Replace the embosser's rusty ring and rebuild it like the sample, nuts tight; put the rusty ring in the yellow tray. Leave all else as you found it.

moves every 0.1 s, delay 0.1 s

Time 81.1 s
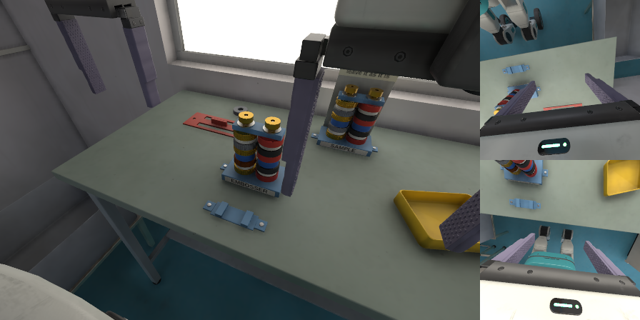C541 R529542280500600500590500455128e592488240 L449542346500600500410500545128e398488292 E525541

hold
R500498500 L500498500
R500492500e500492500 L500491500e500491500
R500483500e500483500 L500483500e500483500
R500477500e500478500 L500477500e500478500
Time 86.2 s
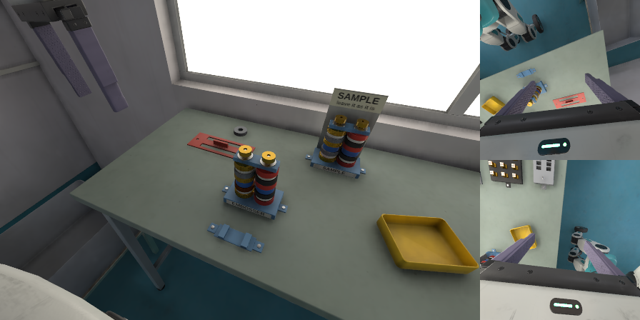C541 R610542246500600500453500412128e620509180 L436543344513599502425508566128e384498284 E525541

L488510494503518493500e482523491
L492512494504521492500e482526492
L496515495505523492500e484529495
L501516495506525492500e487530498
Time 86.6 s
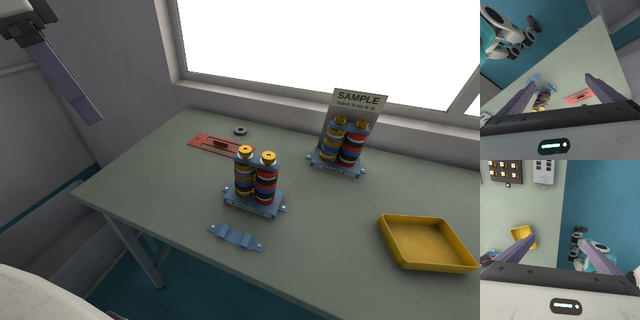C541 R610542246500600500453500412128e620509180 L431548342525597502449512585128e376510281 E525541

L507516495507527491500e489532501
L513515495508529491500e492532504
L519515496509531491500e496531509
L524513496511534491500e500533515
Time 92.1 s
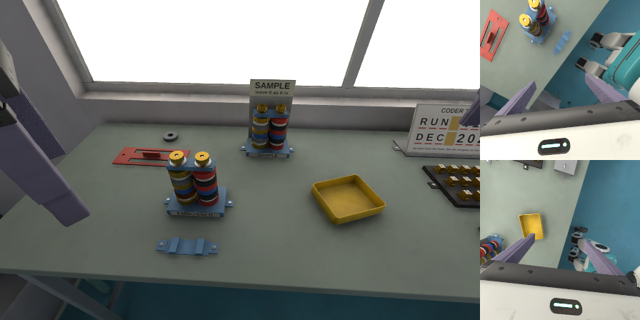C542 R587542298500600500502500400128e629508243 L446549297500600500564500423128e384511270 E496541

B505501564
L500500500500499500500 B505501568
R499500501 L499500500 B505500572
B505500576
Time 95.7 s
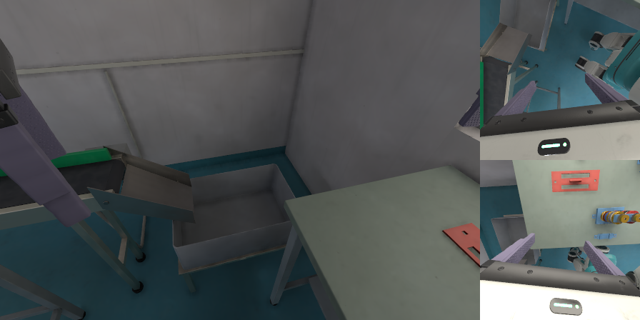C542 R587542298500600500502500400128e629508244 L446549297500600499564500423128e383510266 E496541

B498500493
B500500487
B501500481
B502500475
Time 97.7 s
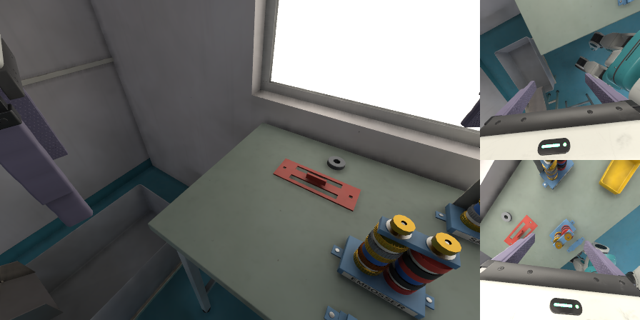C542 R588542298500600500502500400128e629509245 L446549297500600500564500423128e383510268 E496541

R500500500 B505500415
B505500415
B505500416
B505500417
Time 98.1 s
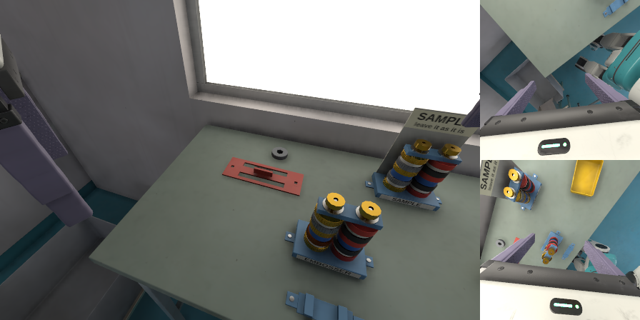C542 R588542298500600500501500400128e628509249 L446549297500600500564500423128e381510264 E496541

B505499418
B505499419
B504500422
B504500424
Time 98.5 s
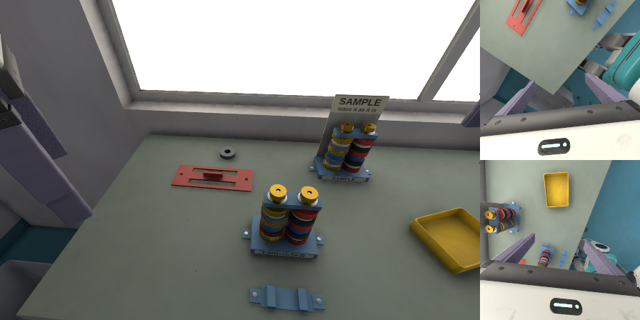C542 R588542298500600500501500400128e628509249 L446549297500600500564500423128e381510264 E496541

B504500427
B504499431
B504499435
B504500439
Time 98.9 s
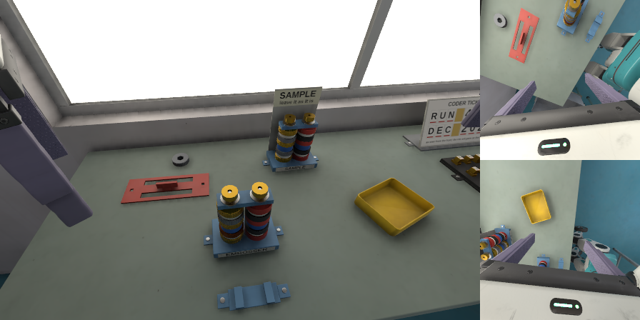C542 R588542298500600500501500400128e628509248 L446549297500600500564500423128e382510265 E496541

B503500443
L499500500 B503500448
R500500500 B503500453
B503500458
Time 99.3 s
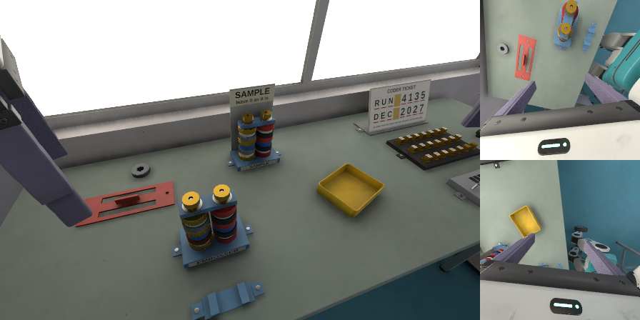C542 R588542298500600500501500400128e628509247 L446549297500600500564500423128e382510266 E496541

R499500501 L499500500 B502500463
B501500469
B501500475
R499499500500499500500 B501500481
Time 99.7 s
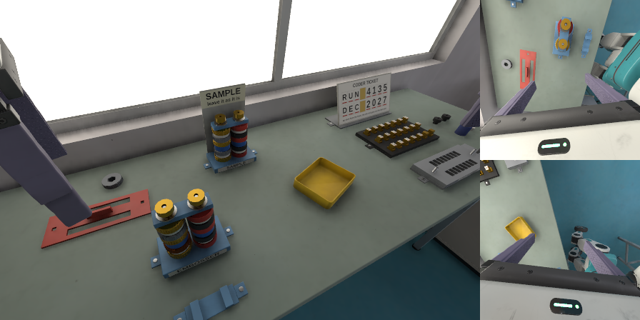C542 R588542298500600500501500400128e629509246 L446549297500600500564500423128e382510267 E496541

B501500487
L499500499 B501500493
L499500499
hold
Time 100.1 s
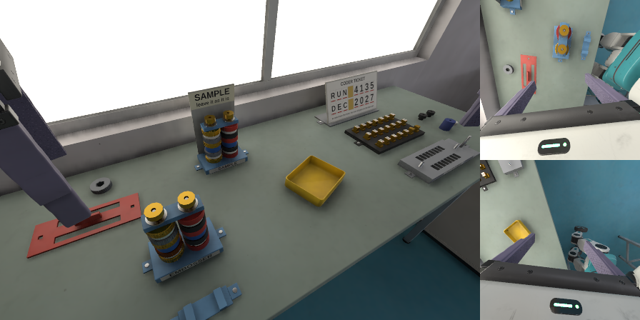C542 R587542298500600500502500400128e629509245 L446549297500600500564500423128e383510268 E496541

hold
hold
L504504502500501500483
L510510505500503500460
L519519510500505500460
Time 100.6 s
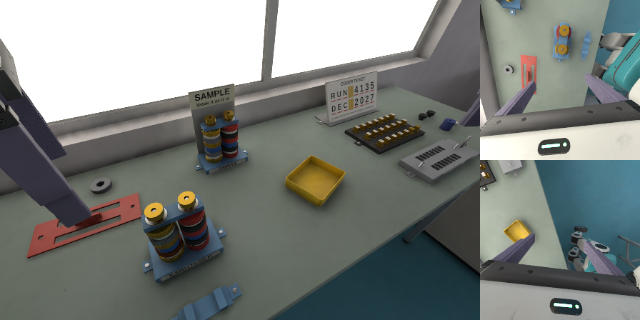C542 R587542298500600500502500400128e629508245 L447550298500600500563500422128e384511269 E496541

L527526514500507500460
L530530516500508500460
L529529515500507500460e519506521
L522521511500505499460
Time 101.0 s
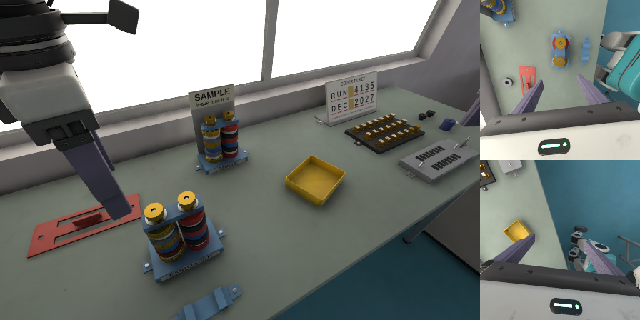C542 R587542298500600500502500400128e629508245 L457560303500600500556500417088e390513277 E496541

L513513507501503499460
L505506503501502500477
hold
hold
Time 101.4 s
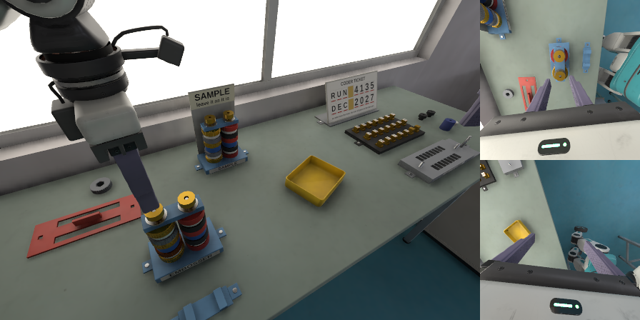C542 R587542298500600500502500400128e629508245 L463567306500600500551500414048e394514281 E496541

hold
hold
hold
L501500500
hold
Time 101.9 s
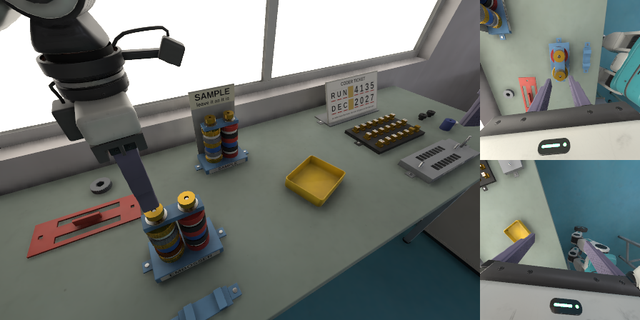C542 R587542298500600500502500400128e629508245 L463567306500600500551500414044e394514281 E496541

L500500500
hold
L500501500
L500507500500503500500
L500514500500507500497
L500521500500509500500
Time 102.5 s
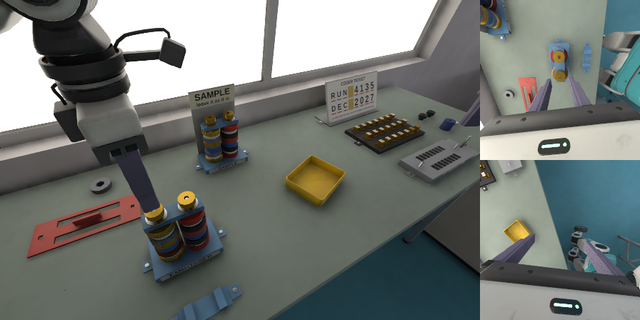C542 R587542298500600500502500400128e629508245 L463568306500600500549500413044e394515281 E496541

L501524500500509500500
L501522500
L500516500500502500500e498505500
L500508500
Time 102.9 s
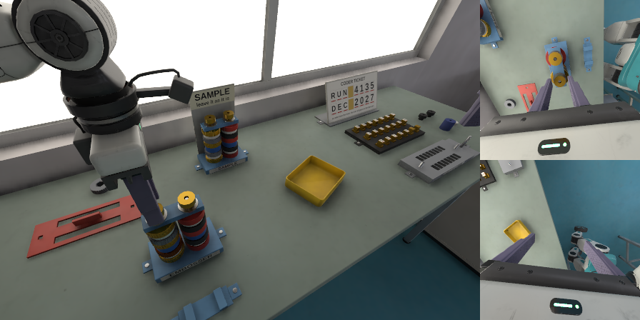C542 R587542298500600500502500400128e629508245 L464577306500600500539500408041e393520282 E496541

hold
L500500500
L500500500500500499479
hold
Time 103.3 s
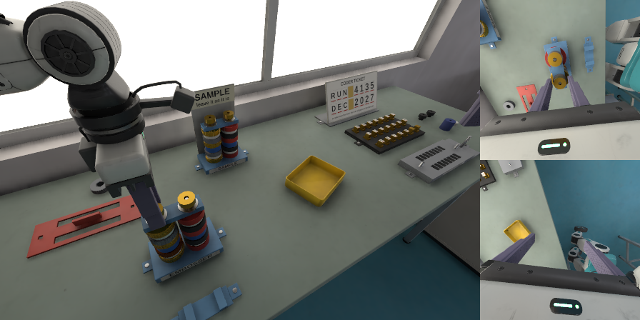C542 R587542298500600500502500400128e629508245 L464579306500600500539500408041e393521282 E496541

L500500500500500500500
hold
hold
hold
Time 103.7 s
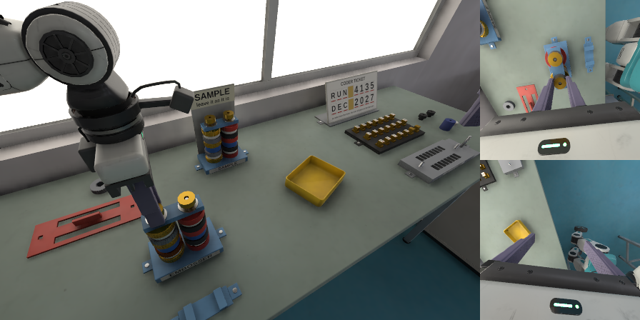C542 R587542298500600500502500400128e629508245 L464579306500600500539500408031e393521282 E496541

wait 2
L500500500500476500500
L500500500500452500500e500493498
L500500500500443500500
L500500499500442500500e500491497
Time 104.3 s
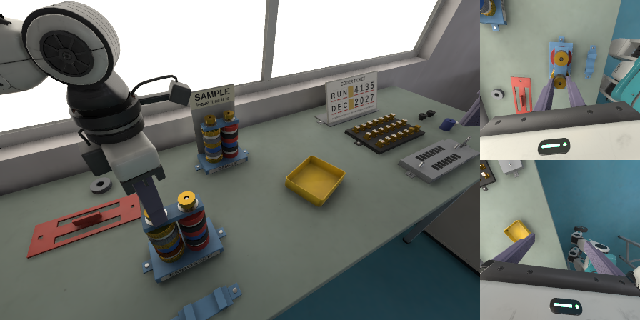C542 R587542298500600500502500400128e629508245 L464579306500600500568500426031e393520282 E496541

L500500499500442500500
L501500499500442500500e501490497
L501500499500442500500
L501500499500442500500e501490497
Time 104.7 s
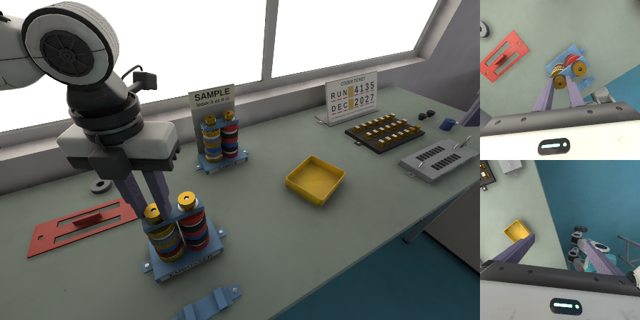C542 R587542298500600500502500400128e629508245 L464579306500600500600500504031e393516280 E496541

L501500499500442500500
L501500499500442500500e503489497
L502500499500442500500
L502500500500443500500
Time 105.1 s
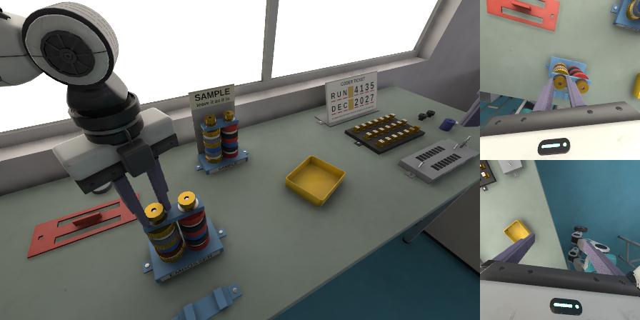C542 R587542298500600500502500400128e629509245 L463579306500600500552500585031e394511279 E496541

L502500500500443500500e503488496
L502500500500442500500
L502500500500442500500
L502500500500442500500e503487496
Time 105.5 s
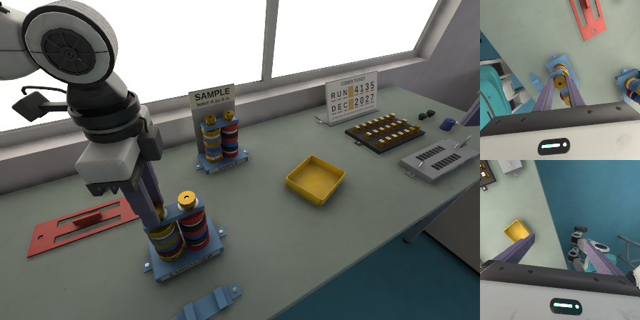C542 R587541298500600500502500400128e629508245 L463579306500600500469500595031e394506277 E496541

L502500501500442500500
L502500501500442500500e504487495
L502500501501442500500
L501500501501443500500e505486494
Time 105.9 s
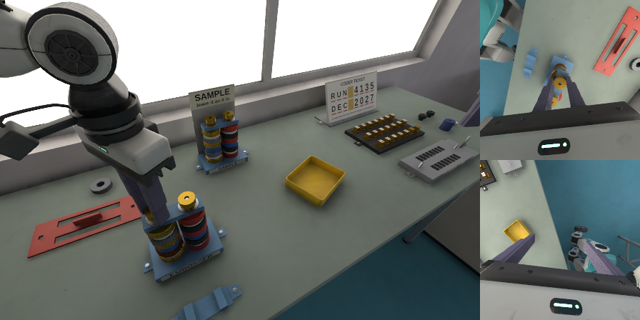C542 R587542298500600500502500400128e629509246 L463579306500600499412500547031e396502276 E496541

L501500501501443500500
L501500501500442500500e507485494
L501500501500442500500
L501500501500442500500
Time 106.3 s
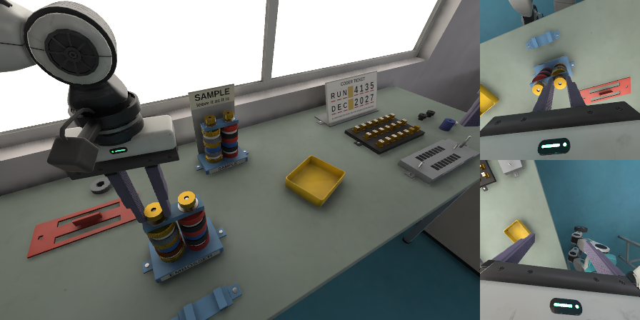C542 R587542298500600500502500400128e629508245 L464579306500600500407500463031e398496273 E496541

L500500501500442500500e510483493
L500500501500442500500
L500500501500443501500
L500500500500444501500e513483491
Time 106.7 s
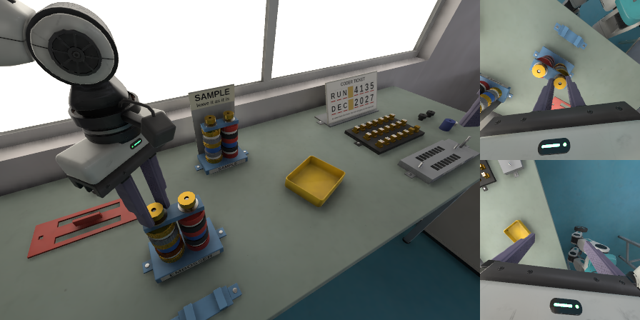C542 R587542298500600500502500400128e629509245 L464579306500600500468500405031e401490270 E496541

L500500500500450500500
L501500499500458500500e527473485
L501500499500464500510e549458475
L500500500500477501508e541469480
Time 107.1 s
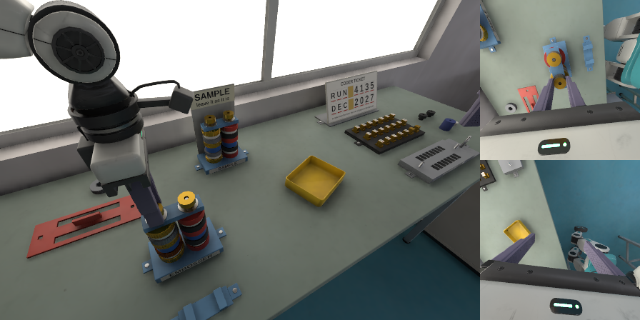C542 R587542298500600500502500400128e629508245 L464579306500600500541500409031e409481265 E496541

hold
L500500500500499500500
hold
hold
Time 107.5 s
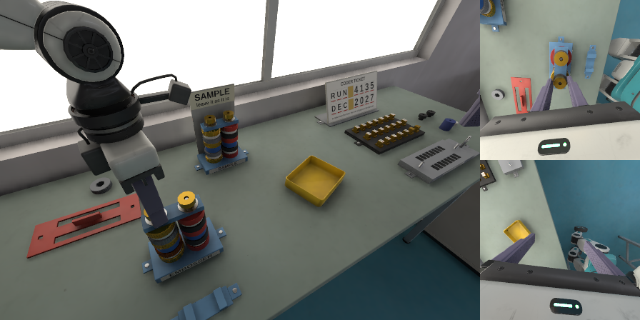C542 R587542298500600500502500400128e629508245 L464579306500600500559500419041e419473260 E496541

L500500499500505500500
L500500499500525500500e476517512
L500500500500546500500
L499500501500555500500e466531519
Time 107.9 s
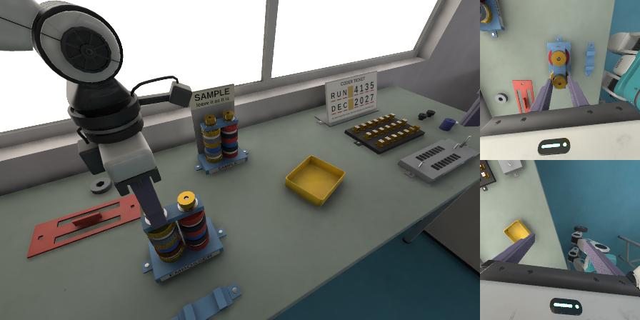C542 R587542298500600500502500400128e629509246 L464579306500600500545500411039e414476262 E496541

L500500500500557500500
L500500500500557500500
L500500500500558500500
L500500500500558500500e489517508
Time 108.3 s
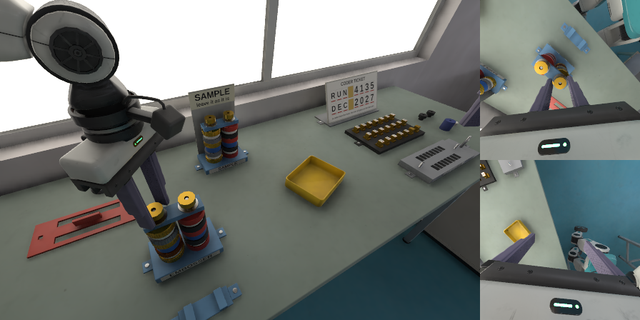C542 R587542298500600500502500400128e629509245 L464579306500600500463500407039e403488269 E496541

L500501500500557500500
L500500500500557500500e493514507
L500500500500558500500
L500500500500558500500
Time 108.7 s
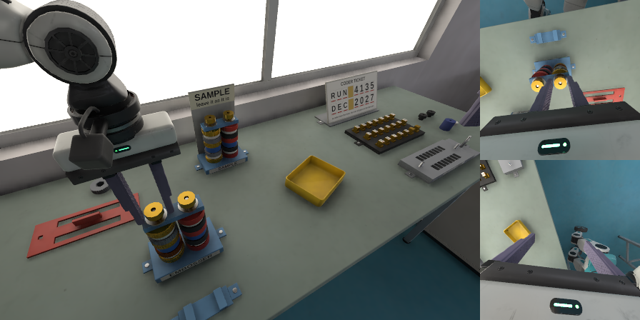C542 R587542298500600500502500400128e629508245 L464579306500600500405500468039e398495272 E496541

L500501500500558500500e495513506
L500500500500557500500
L500500500500557501500
L500500500500558500500e497511505
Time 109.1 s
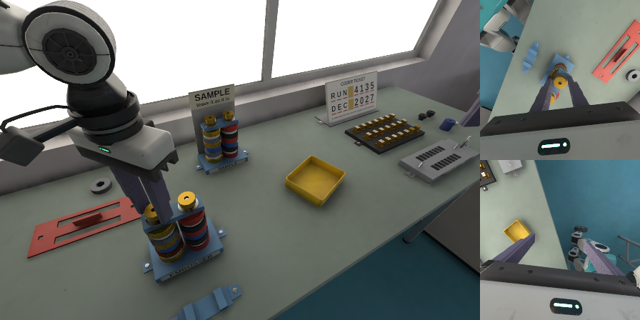C542 R587542298500600500502500400128e629509245 L464579306500600500414500551039e396501275 E496541

L500500500500558500500
L500500500500558500500
L500501500500558500500e497510503
L500500500500557500500
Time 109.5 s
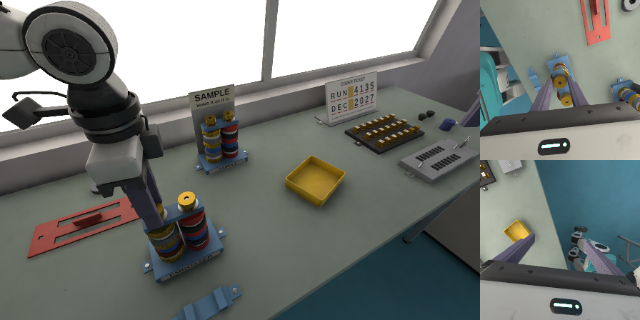C542 R587542298500600500502500400128e629509245 L464579306500600500484500599039e394507277 E496541

L500500500500557500500
L500500500500558500500e497510503
L499500500500558500500
L500500500501558500500e498508502
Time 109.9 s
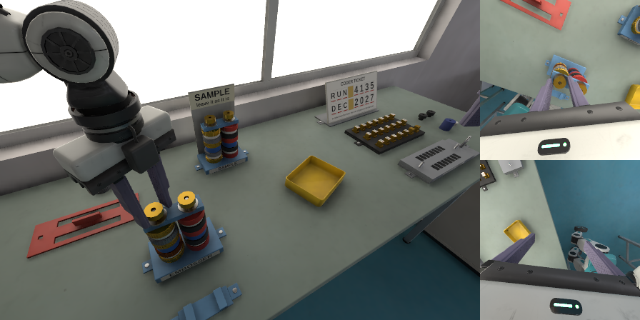C542 R587542298500600500502500400128e629508245 L464579306500600500565500576039e393511279 E496541

L500500500500558500500
L500500500500558500500
L500500500500557500500e498508502
L500500500500557500500
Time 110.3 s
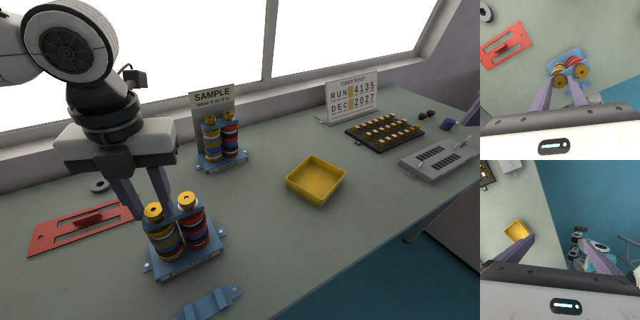C542 R587542298500600500502500400128e629508245 L463579306500600500599500489039e393516280 E496541

L500500500500558500500e499507502
L500501500500558500500
L500500500500554500481
L500500500500534500500
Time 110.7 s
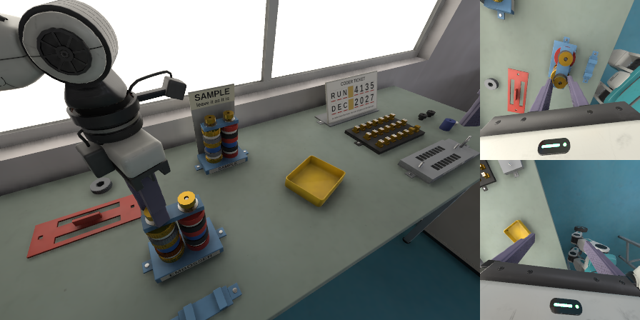C542 R587542298500600500502500400128e629508245 L463579306500600500564500423039e393519281 E496541

hold
hold
L500500500500500500500
hold
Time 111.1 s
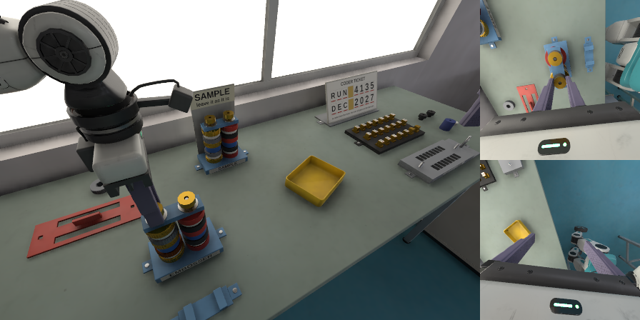C542 R587542298500600500502500400128e629508245 L463579306500600500539500408029e393521282 E496541

hold
hold
L500500500500476500500e500493498
L500500500500452500500
L500500500500443500500
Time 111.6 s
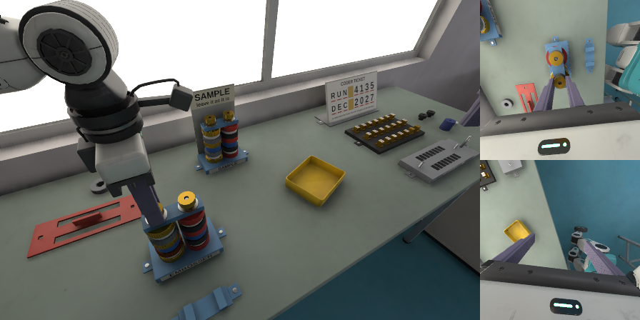C542 R587542298500600500502500400128e629509245 L463579306500600500551500414029e393520282 E496541

L500500500500442500500e499490496
L500500500500442500500
L500500500500442500500
L500500500500442500500e500490496
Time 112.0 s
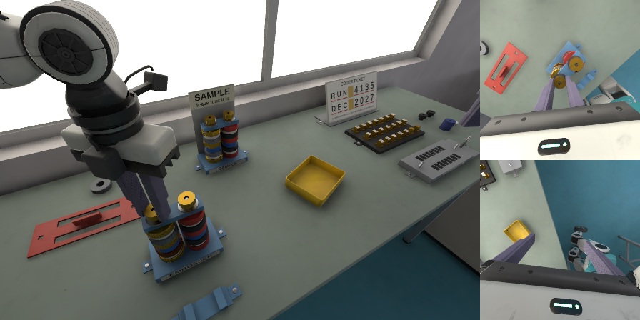C542 R587542298500600500502500400128e629509245 L463579306500600500598500483029e393516281 E496541

L500500500500442500500
L500500500500442500500e501489496
L500500500500442500500
L500500500500442500500
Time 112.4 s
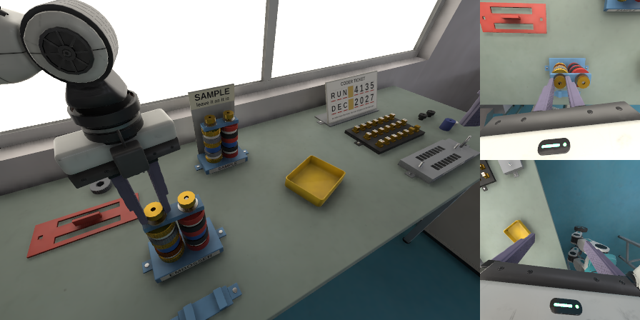C542 R587542298500600500502500400128e629508245 L463579306500600500577500564029e393511279 E496541

L500500500500442500500e501489495
L500500500500443500500
L500500500500443500500e502488495
L500500500500442500500
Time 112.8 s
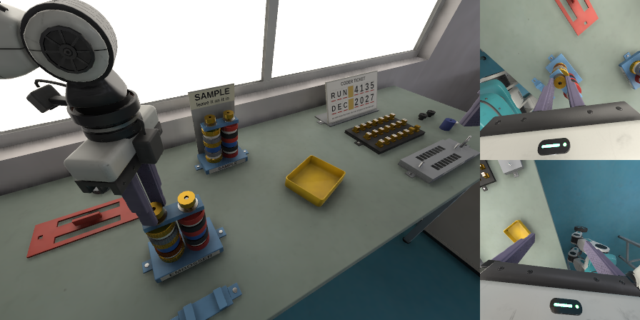C542 R587541298500600500502500400128e629508245 L463579306500600500490500600029e394506277 E496541

L500500500500442500500e503488495
L500500500500442500500
L500500500500442500500e504487495
L500500500500442500500
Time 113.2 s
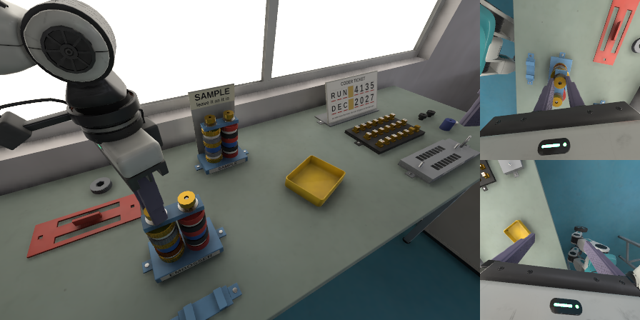C542 R587542298500600500502500400128e629508245 L463579306500600500424500565029e395502275 E496541

L500500500500442500500e506486494
L500500500500443500500
L500500500500443500500e507485493
L500500500500442500500
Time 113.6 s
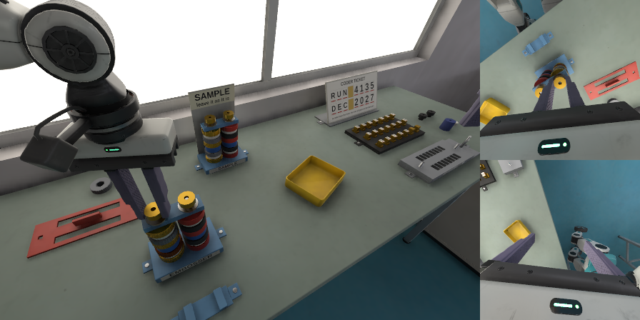C542 R587542298500600500502500400128e629508245 L463579306500600500401500484029e397496273 E496541

L500500500500442500500e509484493
L500500500500442500500
L500500500500442500500e512483492
L500500500500442500500
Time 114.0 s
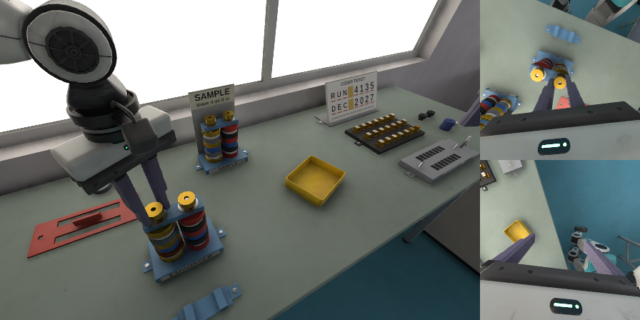C542 R587542298500600500502500400128e629508245 L463579306500600500448500414029e401490270 E496541

L500500500500443500500
L500500500500447500500e515483491
L500501498499452500500e535468482
L500500499499464500510e545465477
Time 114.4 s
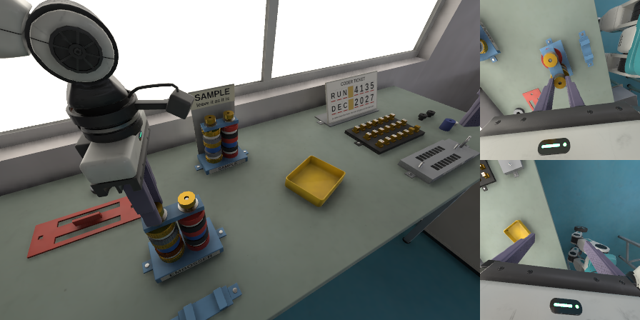C542 R587542298500600500502500400128e629508245 L463579306500600500529500404029e407482266 E496541

L500500500500483501500
L500500500500496501500
hold
hold
